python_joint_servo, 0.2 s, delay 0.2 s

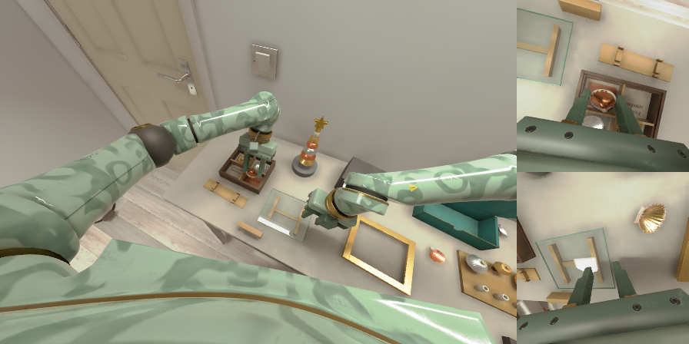R joints 92 40 -121 132 -139 65 -83, 310 -113 57, 6 23 -97, -24 -94 -23, 33. L joints 67 13 -74 72 129 -138 -86, 436 88 62, -38 11 -92, 28 96 0, 41. Torso joints 378. Base. Camera 121 12 552, 54 10 -84, 18 -98 0
right.servo_j([1.604, 0.700, -2.107, 2.305, -2.429, 1.141, -1.448])
right.gripper.move(0.033)
left.servo_j([1.167, 0.232, -1.287, 1.263, 2.244, -2.407, -1.505])
left.gripper.move(0.041)
torso.move(0.378)
base.move(0.000, 0.000, 0.000)

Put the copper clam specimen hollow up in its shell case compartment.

left.servo_j([1.114, 0.209, -1.272, 1.222, 2.159, -2.388, -1.564])
left.gripper.move(0.039)
